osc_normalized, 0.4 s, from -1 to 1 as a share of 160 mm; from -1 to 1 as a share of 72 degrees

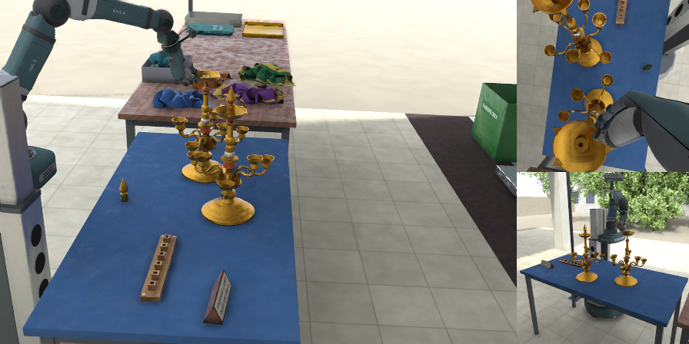R 517 -451 382, 71 -49 -50, -47 19 -86, 0, tips 15 40 124, 21 54 124, 4 52 126. Base. Camera -1385 -850 931, 90 8 -42, 11 -99 4

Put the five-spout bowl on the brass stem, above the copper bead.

[-0.006, -0.006, -0.043, 0.000, -0.001, -0.005, 1.00, 0.000, 0.000, 0.000, 0.000, 0.000, 0.000, 0.000, 0.000, 0.000, 0.000, 0.000, 0.000]
